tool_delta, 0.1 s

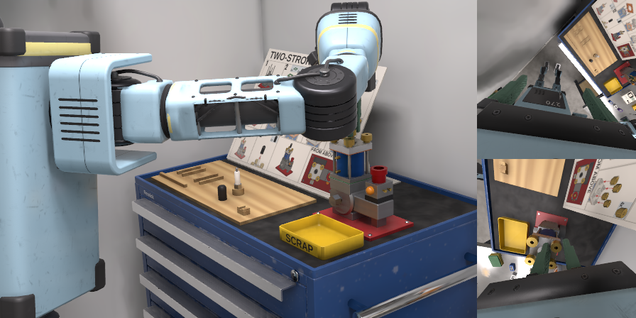R 199 383 1421, 0 100 0, 50 0 87, 26. L -305 80 1588, 0 100 0, 93 0 -38, 110. Base. Camera 558, -2 29 96, 100 6 0

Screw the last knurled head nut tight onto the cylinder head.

R500500500500500445500 B500500500
